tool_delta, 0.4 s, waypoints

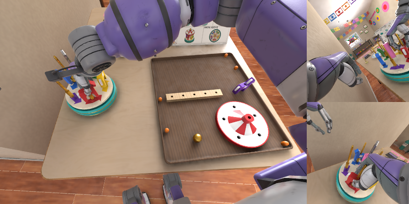R -234 347 257, -19 97 -15, -63 0 77, 15, tips 15 30 125, 22 61 125, 4 59 125, -12 57 122. L -472 297 207, 10 87 49, -17 50 -85, 10, tips 15 -34 125, 21 -60 126, 4 -59 125, -12 -60 122. Base. Head -18 59. Camera 1205, 0 86 51, 100 0 0

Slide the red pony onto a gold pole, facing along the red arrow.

R470503493513500450485t499522493i498490496m501490495r500497498 L500500500500500500501t500500500i500500500m500500500r500500500 B500500500
